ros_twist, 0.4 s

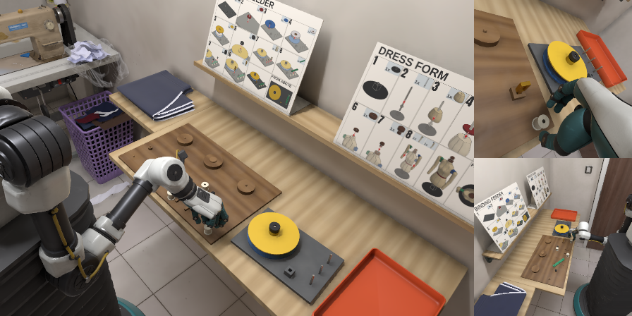R 345 -326 60, 0 -1 -100, 45 -90 0, 38, tips 15 20 124, 24 74 125, 6 73 125, -10 40 66, -21 39 59. Base. Camera -245 -697 919, 67 34 -66, 51 -86 8

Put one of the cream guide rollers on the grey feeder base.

twist: {linear: {x: 0.002, y: 0.000, z: -0.003}, angular: {x: 0.00, y: 0.00, z: 0.00}}
gripper: {position: 0.039}
thumb: {thumb_x: 0.000, thumb_y: 0.000, thumb_z: 0.000}
index: {index_x: 0.000, index_y: 0.000, index_z: 0.000}
middle: {middle_x: 0.000, middle_y: 0.000, middle_z: 0.000}
ring: {ring_x: 0.000, ring_y: 0.000, ring_z: 0.000}
little: {little_x: 0.000, little_y: 0.000, little_z: 0.000}
cmd_vel: {linear: {x: 0.000, y: 0.000}, angular: {z: 0.000}}
